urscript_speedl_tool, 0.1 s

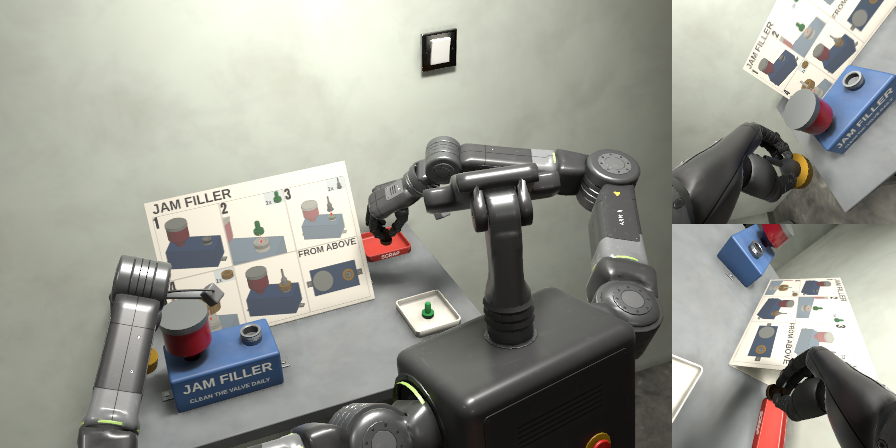R 49 816 1273, -3 93 37, -100 -1 -6, 5, tips 16 37 124, 21 59 124, 4 54 126, -12 53 122, -28 54 109. L -369 757 887, -29 96 -5, 20 0 -98, 17, tips 16 -31 124, 24 -64 125, 6 -64 125, -10 -43 56, -22 -42 51. Base. Camera 955, -4 53 85, 100 7 0

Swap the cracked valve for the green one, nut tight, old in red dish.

speedl(in_tool([-0.178, -0.060, 0.128, 0.15, 0.02, 0.30]), a=5) # right
rq_move(255) # right
set_thumb([0.000, 0.000, 0.000]) # right
set_index([0.000, 0.000, 0.000]) # right
set_middle([0.000, 0.000, 0.000]) # right
set_ring([0.000, 0.000, 0.000]) # right
set_little([0.000, 0.000, 0.000]) # right
speedl(in_tool([0.000, 0.000, 0.000, 0.00, 0.00, 0.00]), a=5) # left
rq_move(249) # left
set_thumb([0.000, 0.000, 0.000]) # left
set_index([0.000, 0.000, 0.000]) # left
set_middle([0.000, 0.000, 0.000]) # left
set_ring([0.000, 0.000, 0.000]) # left
set_little([0.000, 0.000, 0.000]) # left
set_base([0.000, 0.000, 0.00])
